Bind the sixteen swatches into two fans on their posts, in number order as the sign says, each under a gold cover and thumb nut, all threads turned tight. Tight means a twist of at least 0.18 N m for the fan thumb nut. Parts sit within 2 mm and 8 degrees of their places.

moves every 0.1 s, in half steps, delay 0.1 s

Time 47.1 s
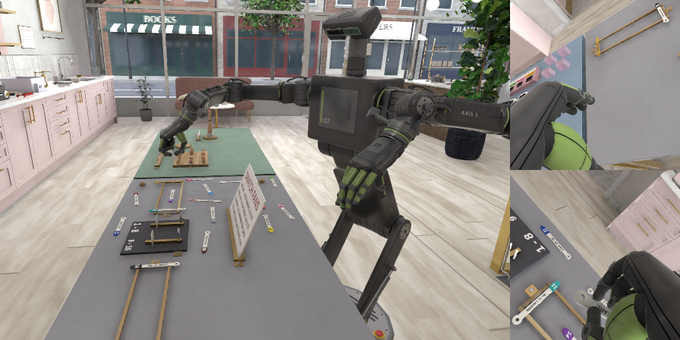C518 R427593548501600500410500456001t517535606i518558607m506543567r490542559l478540554e474541631 L563577427500600500589500545096t515512623i521394624m504394625r487393622l472396602e660537450

B510483508
hold
hold
hold
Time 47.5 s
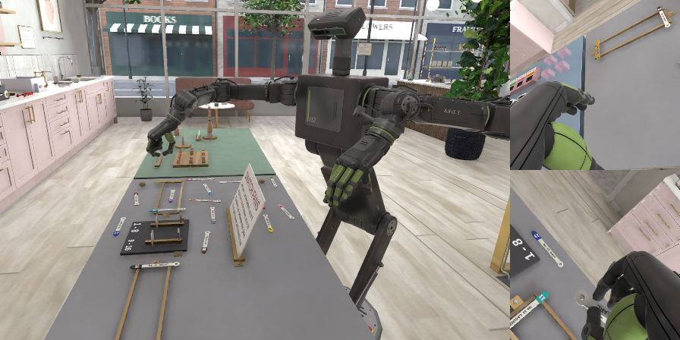C518 R421593547500600500411500455001t517535606i518558607m506543567r490542559l478540554e469541631 L560577429500600500589500547096t515512623i521394624m504394625r487393622l472396602e657537453

hold
R496502504
hold
hold
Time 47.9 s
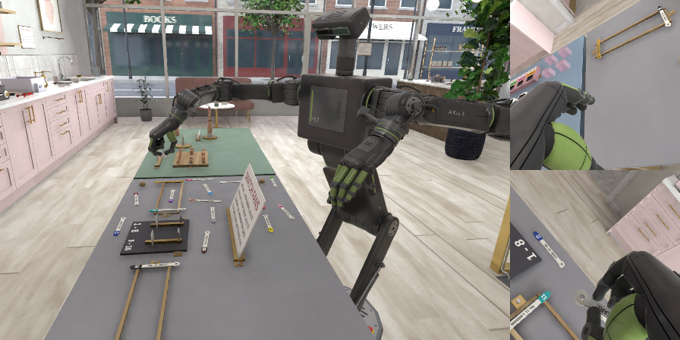C518 R422592547500600500411500455001t517535606i518558607m506543567r490542559l478540554e469541631 L561577428500600500589500546096t515512623i521394624m504394625r487393622l472396602e657537453

hold
hold
hold
R504504494500494500500
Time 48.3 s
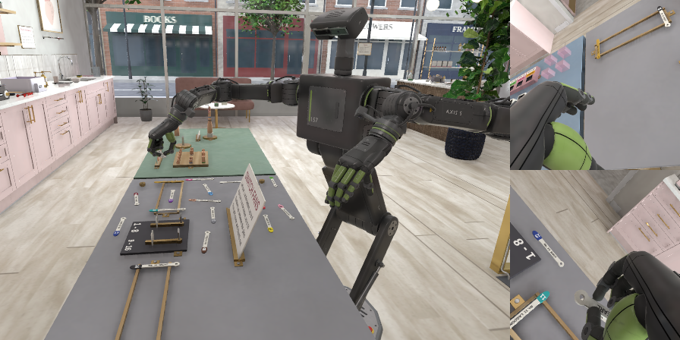C518 R421593547500600500411500455001t517535606i518558607m506543567r490542559l478540554e469541631 L560577429500600500589500546096t515512623i521394624m504394625r487393622l472396602e657537453

R509510486500486500500
R513522472500474500500
R519530461500464500500
R526538449500454500500
